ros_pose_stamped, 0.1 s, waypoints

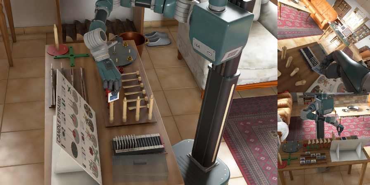R 503 -77 233, 1 5 -100, 0 100 5, 0, tips 15 40 125, 24 55 125, 7 53 126, -10 42 56, -22 42 51. Base. Camera 1134 878 1155, -48 -61 -63, -81 59 5
pose: {position: {x: 0.5032, y: -0.0766, z: 0.2329}, orientation: {x: 0.002, y: 1.000, z: 0.027, w: 0.005}}
gripper: {position: 0.0000}
thumb: {thumb_x: 0.0153, thumb_y: 0.0403, thumb_z: 0.1248}
index: {index_x: 0.0237, index_y: 0.0546, index_z: 0.1252}
middle: {middle_x: 0.0066, middle_y: 0.0534, middle_z: 0.1261}
ring: {ring_x: -0.0099, ring_y: 0.0420, ring_z: 0.0561}
little: {little_x: -0.0218, little_y: 0.0420, little_z: 0.0511}
base: {forward: 0.0000, left: 0.0000, turn_left: 0.000}

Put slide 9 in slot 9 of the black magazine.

pose: {position: {x: 0.4983, y: -0.0509, z: 0.2253}, orientation: {x: -0.101, y: 0.995, z: 0.028, w: 0.001}}
thumb: {thumb_x: 0.0153, thumb_y: 0.0495, thumb_z: 0.1218}
index: {index_x: 0.0229, index_y: 0.0506, index_z: 0.1240}
middle: {middle_x: 0.0061, middle_y: 0.0484, middle_z: 0.1239}
ring: {ring_x: -0.0100, ring_y: 0.0422, ring_z: 0.0560}
little: {little_x: -0.0213, little_y: 0.0416, little_z: 0.0513}
base: {forward: 0.0000, left: -0.0001, turn_left: 0.000}
